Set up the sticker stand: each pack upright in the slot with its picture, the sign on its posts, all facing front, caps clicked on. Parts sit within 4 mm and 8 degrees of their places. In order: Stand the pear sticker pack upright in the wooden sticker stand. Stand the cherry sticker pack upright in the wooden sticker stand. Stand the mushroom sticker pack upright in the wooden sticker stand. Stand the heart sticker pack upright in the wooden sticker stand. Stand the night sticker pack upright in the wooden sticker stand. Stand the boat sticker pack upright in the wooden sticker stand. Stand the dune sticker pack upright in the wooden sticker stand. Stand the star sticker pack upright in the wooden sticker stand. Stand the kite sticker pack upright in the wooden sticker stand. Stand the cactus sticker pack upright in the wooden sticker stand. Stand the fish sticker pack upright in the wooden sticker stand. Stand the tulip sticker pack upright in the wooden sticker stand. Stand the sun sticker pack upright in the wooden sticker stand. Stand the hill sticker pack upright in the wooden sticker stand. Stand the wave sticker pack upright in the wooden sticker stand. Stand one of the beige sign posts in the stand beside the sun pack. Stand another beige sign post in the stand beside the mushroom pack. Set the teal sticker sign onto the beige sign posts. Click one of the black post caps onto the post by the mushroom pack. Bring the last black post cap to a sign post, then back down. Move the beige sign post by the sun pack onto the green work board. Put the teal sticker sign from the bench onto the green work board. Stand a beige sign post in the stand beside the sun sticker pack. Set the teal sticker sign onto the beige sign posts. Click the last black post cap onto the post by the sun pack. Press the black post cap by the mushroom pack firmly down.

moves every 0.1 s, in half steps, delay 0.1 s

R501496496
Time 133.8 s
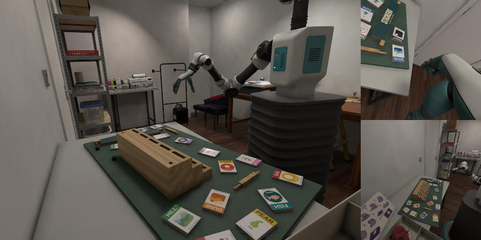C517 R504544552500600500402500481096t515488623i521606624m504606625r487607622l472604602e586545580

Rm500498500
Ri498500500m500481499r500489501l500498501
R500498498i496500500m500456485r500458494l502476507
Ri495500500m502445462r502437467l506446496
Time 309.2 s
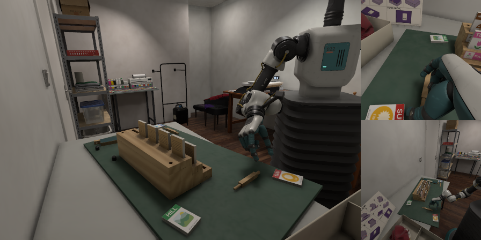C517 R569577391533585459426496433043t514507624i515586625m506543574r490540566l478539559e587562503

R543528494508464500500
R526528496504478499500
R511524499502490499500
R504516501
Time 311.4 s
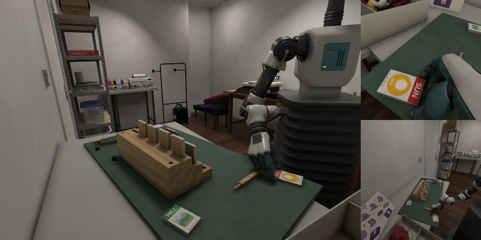C517 R575591390539586469440499420044t515506624i515586625m506543574r490540566l478539559e593565501

R502504500t500501500
hold
hold
hold
R502502499t499510500i500490500
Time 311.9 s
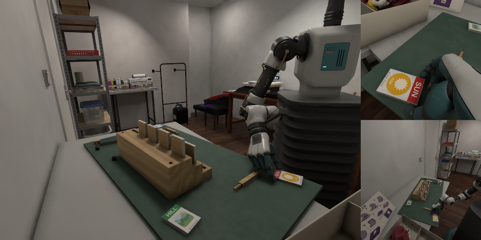C517 R575592390540586469440499420043t516507624i515586625m506543574r490540566l478539559e592565501

R502500499498500500500t499504500i500496500m500500499r500500499
Rt500511500i501492500m500500497r500500497l501500498
R500500498496500499500t500517499i501488499
Rt500517498i501487498m500500497r500500497l501501497
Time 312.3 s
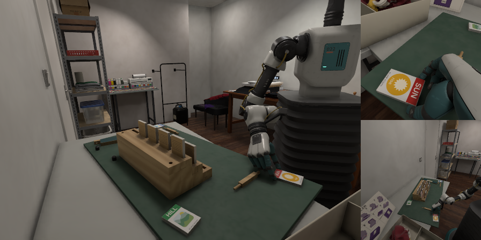C517 R575592390541586468440498420034t516512625i515579626m506544572r490540564l479539558e592565502

R500500498499500498500t500517498i501487498m500500497r500500497
Ri501486498m500500497r500500497l501500498
Rm500500497r500500497l500500498
Rm500500497r500500497l500500498
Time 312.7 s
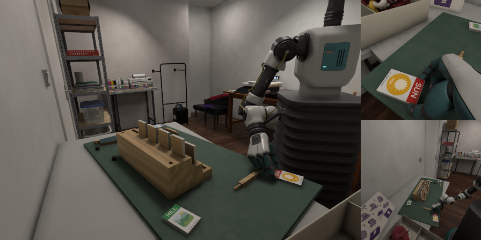C517 R575592390542585468440499420034t516513624i515578625m506544566r490540559l479540554e591564503

Rm500500497l500500498
Rm500500497r500501497l500501498
R500496498
R500490498m500501498l500501498
R499478498500498502500
R495462495501494504500m500501498r499501499l500501499
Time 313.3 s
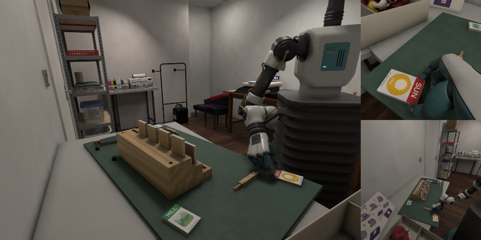C517 R575590390541585468440499420034t515513624i515579625m506544564r490541557l478541552e590564503

R486446492503486511500
R472430489506476518500
R456420485510466525500
R443412481512456532500
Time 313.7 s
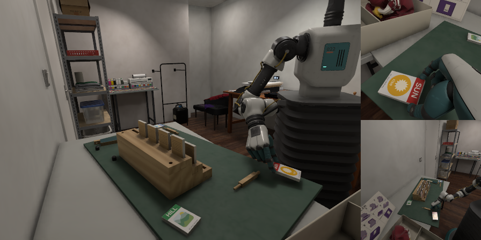C517 R569579389536590476452496412034t515513624i515579625m506545562r490542556l478542551e575557499

R437404482513450536500
R431400486513448536500
R436404492510452534500
R441412495507456529500
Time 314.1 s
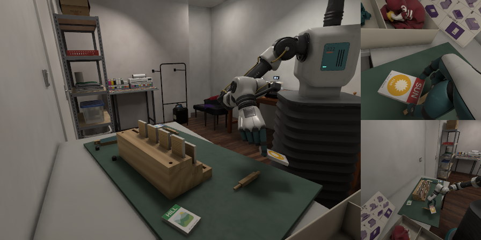C517 R556561387518598494485496401034t515513624i515579625m506545562r490542556l478542551e554540491

R457432497505466522500
R471452499502476515500
R485474500502486509500
R496486501
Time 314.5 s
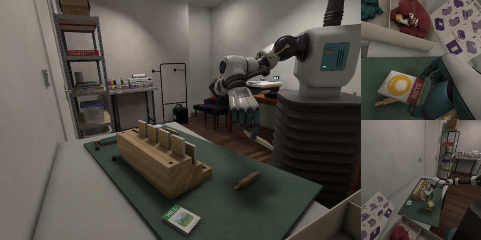C517 R549552387508600498502498400034t515513624i515579625m506545562r490542556l478542551e548531487

hold
hold
R502498499
B501500499
B505498491
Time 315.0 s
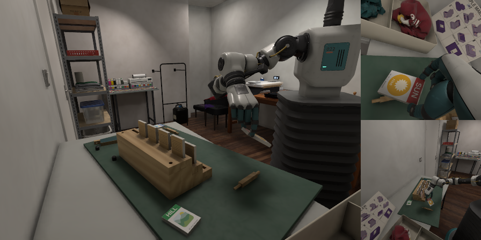C517 R548551387507600498504498400034t515513624i515579625m506545562r490542556l478542551e548531487

B514494477
B524489460
B533485445
B539482434
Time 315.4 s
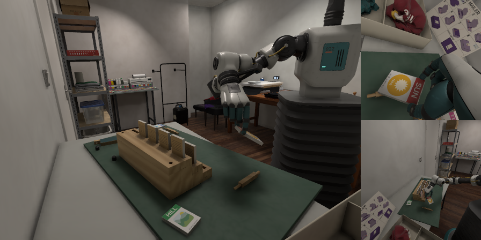C517 R538551392507600498496498400034t515513624i515579625m506545562r490542556l478542551e544531491

B542481429
B542480427
B540481430
B536483437
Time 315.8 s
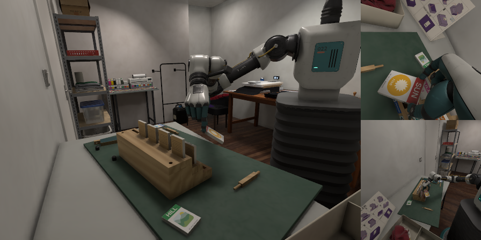C517 R510551404507600497476498403034t515513624i515579625m506545562r490542556l478542551e537531502

B529487450
B521491465
B511496482
hold
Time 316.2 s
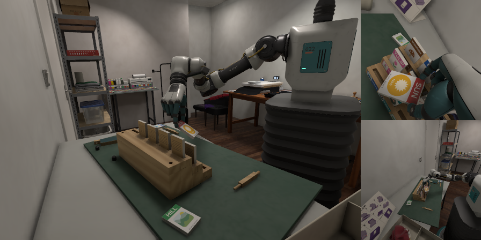C517 R494552416506600496463498407034t515513624i515579625m506545562r490542556l478542551e535530508

hold
hold
hold
hold
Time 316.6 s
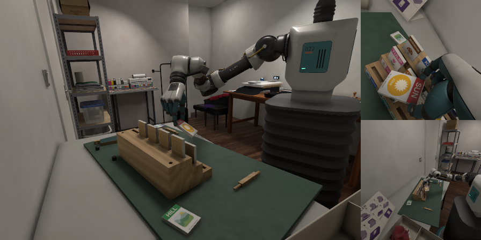C517 R495551416506600496463498407034t515513624i515579625m506545562r490542556l478542551e535531508

hold
hold
hold
hold
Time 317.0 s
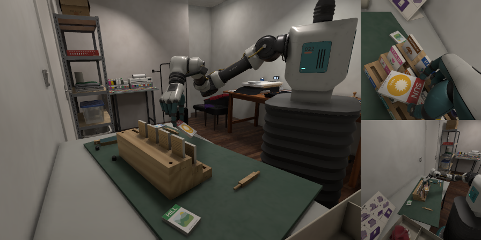C517 R494551416506600496463498407034t515513624i515579625m506545562r490542556l478542551e535531508

R496494501501494502500
R482490506502488507500
R464484511505476512500
R447476520506464518500
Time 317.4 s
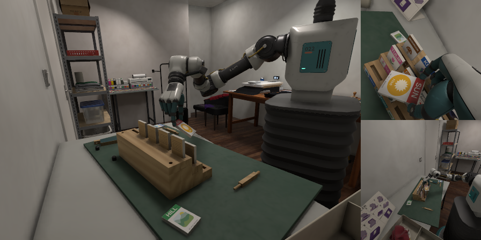C517 R492550417503600497468498405034t515513624i515579625m506545562r490542556l478542551e534530507

R432468532506452524500
R421464542507444531500
R416462546504440534500
R416466545502440533500
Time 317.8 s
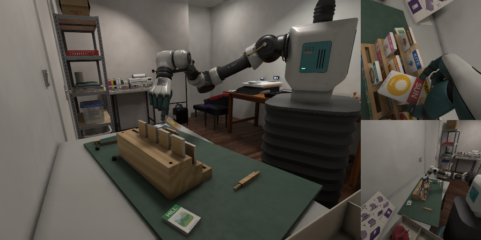C517 R475544425485599499505500400034t515513624i515579625m506545562r490542556l478542551e529523505

R417470549499440535500
R421474552499440537500
R422482554498442539500
R425490551496446538500
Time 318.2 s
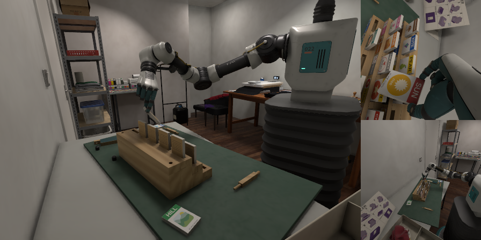C517 R460540433467594489539503408034t515513624i515579625m506545562r490542556l478542551e525519501

R438506534493452533500
R451518514491462527500
R469528500491474518500
R484528498495484511500
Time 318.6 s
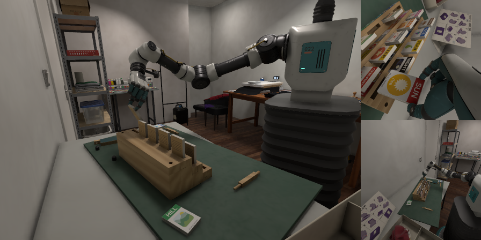C517 R448542438454585473563509423034t515513624i515579625m506545562r490542556l478542551e523519494

R497522497499492506500
R502514499
R504504501500500502500
R504500501
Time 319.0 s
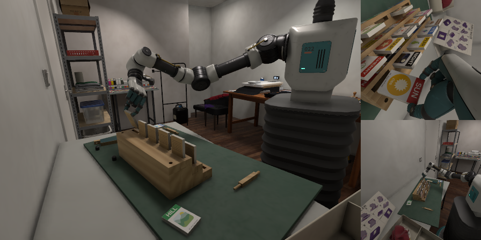C517 R446546437453583469566510426034t515513624i515579625m506545562r490542556l478542551e523520493

hold
hold
hold
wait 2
R508494502
